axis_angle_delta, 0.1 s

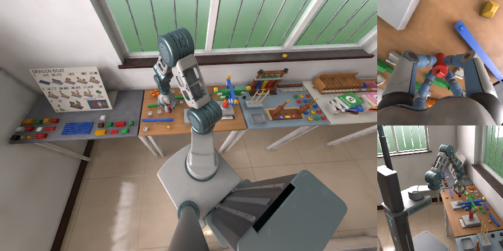R 529 -91 789, 1 0 -100, 60 80 0, 28, tips 0 -24 156, 24 0 156, 0 23 156, -24 0 156. Base. Head -36 61. Camera -7 124 1529, 39 -29 -88, -59 -80 0

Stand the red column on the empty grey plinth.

position: -0.2 -0.1 1.4; gripper: 1.3; thumb: 0.0 1.9 -0.9; index: -2.8 0.0 -1.6; middle: 0.0 -2.8 -1.6; ring: 2.7 0.0 -1.5
base: 0.0 0.0 0.0
